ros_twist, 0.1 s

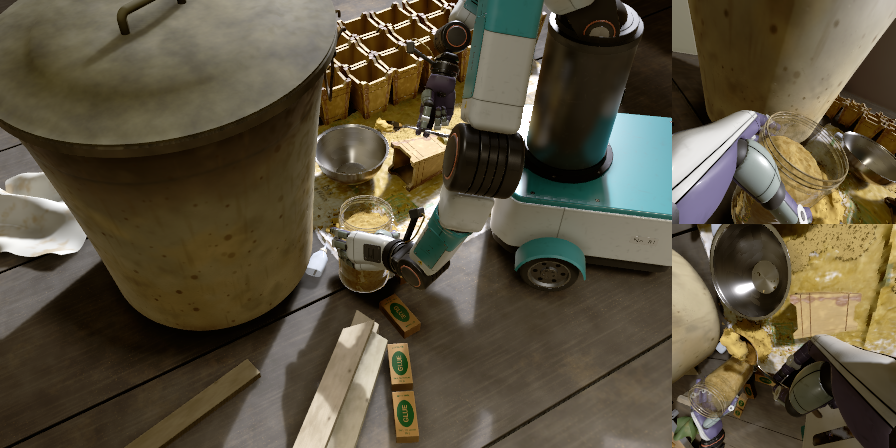R 302 -43 204, 6 99 -14, 9 -14 -99, 0, tips 16 41 121, 24 54 121, 6 55 122, -8 29 64, -17 31 56. L 383 233 142, 16 -81 -57, -98 -19 -1, 93, tips 12 11 120, 22 -113 114, 3 -106 122, -13 -104 119, -28 -97 101. Camera 181 1194 1204, 18 -66 -72, -98 -22 -4

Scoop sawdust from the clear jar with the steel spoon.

right_twist: {linear: {x: 0.011, y: 0.009, z: 0.000}, angular: {x: 0.00, y: 0.00, z: 0.01}}
right_gripper: {position: 0.000}
right_thumb: {thumb_x: 0.000, thumb_y: 0.000, thumb_z: 0.000}
right_index: {index_x: 0.000, index_y: 0.000, index_z: 0.000}
right_middle: {middle_x: 0.000, middle_y: 0.000, middle_z: 0.000}
right_ring: {ring_x: 0.000, ring_y: 0.000, ring_z: 0.000}
right_little: {little_x: 0.000, little_y: 0.000, little_z: 0.000}
left_twist: {linear: {x: 0.008, y: 0.054, z: -0.024}, angular: {x: -0.25, y: 0.00, z: 0.01}}
left_gripper: {position: 0.091}
left_thumb: {thumb_x: 0.000, thumb_y: 0.000, thumb_z: 0.000}
left_index: {index_x: 0.000, index_y: 0.000, index_z: 0.000}
left_middle: {middle_x: 0.000, middle_y: 0.000, middle_z: 0.000}
left_ring: {ring_x: 0.000, ring_y: 0.000, ring_z: 0.000}
left_little: {little_x: 0.000, little_y: 0.000, little_z: 0.000}
